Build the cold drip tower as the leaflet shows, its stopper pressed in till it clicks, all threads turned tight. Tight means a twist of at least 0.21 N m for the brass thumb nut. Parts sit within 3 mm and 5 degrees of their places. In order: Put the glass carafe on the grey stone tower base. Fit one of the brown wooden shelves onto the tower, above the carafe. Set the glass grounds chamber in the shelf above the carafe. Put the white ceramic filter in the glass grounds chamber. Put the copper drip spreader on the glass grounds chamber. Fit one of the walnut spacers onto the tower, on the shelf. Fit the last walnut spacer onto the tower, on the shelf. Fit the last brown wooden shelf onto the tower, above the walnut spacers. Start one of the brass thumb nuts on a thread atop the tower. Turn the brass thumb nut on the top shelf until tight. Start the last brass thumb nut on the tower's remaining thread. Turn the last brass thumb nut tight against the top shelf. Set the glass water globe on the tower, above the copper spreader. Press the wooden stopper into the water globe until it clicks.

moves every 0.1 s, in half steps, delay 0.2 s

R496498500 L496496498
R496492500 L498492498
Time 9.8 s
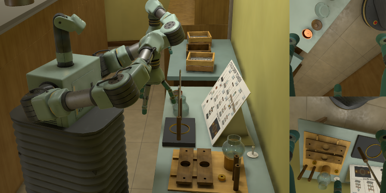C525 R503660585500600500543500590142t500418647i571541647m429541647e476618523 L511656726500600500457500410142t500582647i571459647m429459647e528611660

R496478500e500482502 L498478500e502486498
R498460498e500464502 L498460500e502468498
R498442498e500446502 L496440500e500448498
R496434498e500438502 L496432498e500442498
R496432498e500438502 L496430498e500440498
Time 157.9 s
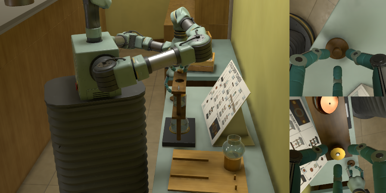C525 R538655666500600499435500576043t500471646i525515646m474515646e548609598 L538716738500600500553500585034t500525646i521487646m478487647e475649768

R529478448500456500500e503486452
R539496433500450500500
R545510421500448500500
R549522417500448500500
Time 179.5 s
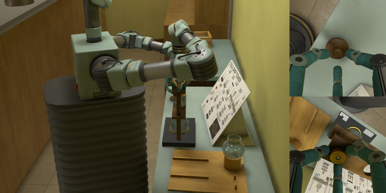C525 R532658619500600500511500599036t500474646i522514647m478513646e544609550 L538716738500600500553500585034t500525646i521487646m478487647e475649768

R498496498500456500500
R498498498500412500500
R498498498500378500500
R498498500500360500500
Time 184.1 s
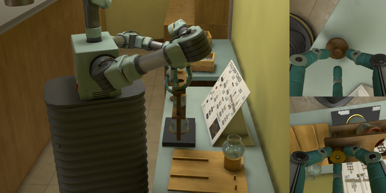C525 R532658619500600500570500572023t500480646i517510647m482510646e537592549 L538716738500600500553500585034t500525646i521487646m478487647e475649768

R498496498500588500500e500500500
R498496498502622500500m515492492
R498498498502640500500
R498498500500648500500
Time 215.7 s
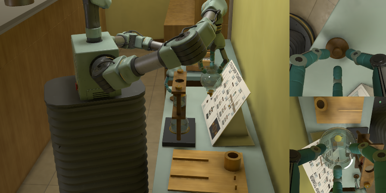C525 R560631605501600500423500563048t500468646i528516646m472516646e532589542 L538716738500600500553500585034t500525646i521487646m478487647e475649768

R414466625
R414470625500498500500
R416480623
R420490617500498500500
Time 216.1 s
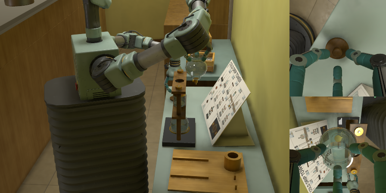C525 R549626622500600500422500562048t500468646i528516646m472516646e535585553 L538716738500600500553500585034t500525646i521487646m478487647e475649768

R435508593502498500500
R453520567502498500500
R471522536
hold
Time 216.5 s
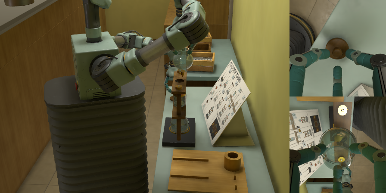C525 R537625640501600499421501562048t500468646i528516646m472516646e538582570 L538716738500600500553500585034t500525646i521487646m478487647e475649768

Ri479490492m519491493
hold
hold
hold
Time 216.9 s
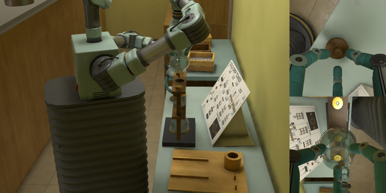C525 R535628643500600500421500561048t500468646i528516646m472516646e539584574 L538716738500600500553500585034t500525646i521487646m478487647e475649768

R500504496
R500514496
R500520494
R500524496
R500530496
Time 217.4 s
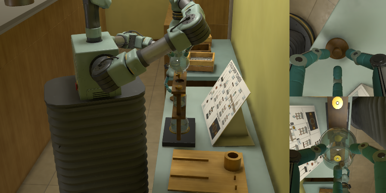C525 R535629643500600500421500561048t500468646i528517646m472516646e540585574 L538716738500600500553500585034t500525646i521487646m478487647e475649768

R498536498
R498542498
R496544498
R498544496
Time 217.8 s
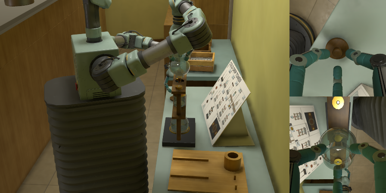C525 R535635643500600500421500561048t500468646i528517646m472516646e541588574 L538716738500600500553500585034t500525646i521487646m478487647e475649768

R498538496
R498526496
hold
hold
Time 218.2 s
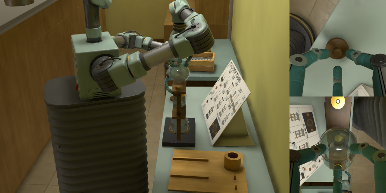C525 R535642643500600500421500561048t500468646i528517646m472516646e544593574 L538716738500600500553500585034t500525646i521487646m478487647e475649768

hold
Rm520491492
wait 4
R498498496
hold
hold
R498500496t500507498i489495497m510495497 L498512498
Rt500499500i499500500m501500500 L498528498
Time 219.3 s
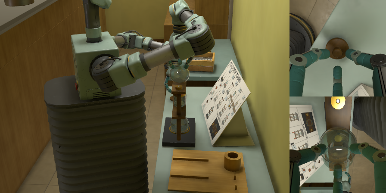C525 R535643642500600500421500561048t500468646i528517646m472516646e544594574 L538716738500600500553500585034t500525646i521487646m478487647e475649768

Rt500498500i501501500m499501500 L498542498
Rt500497500i502501500m498501500 L498544498
Rt500497500i503502500m497502500 L498532498
Rt500494500i506503500m494503500 L498518498
